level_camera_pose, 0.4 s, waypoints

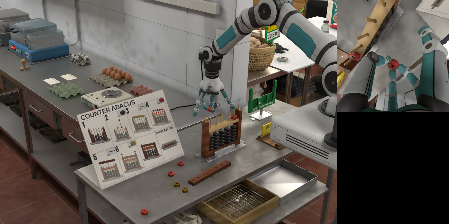R 184 812 1836, -1 100 0, -40 0 92, 23, tips 0 -19 145, 89 -29 145, 11 17 145, -11 15 145, -95 -30 143. Base. Camera 987, 0 41 91, 100 0 0
R546703709499600500460500592023t500500500i500500500m500500500r500500500l500500500 B500500500

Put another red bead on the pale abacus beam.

R556687701500600500449500586008t500507496m496494497r503496498l494498496
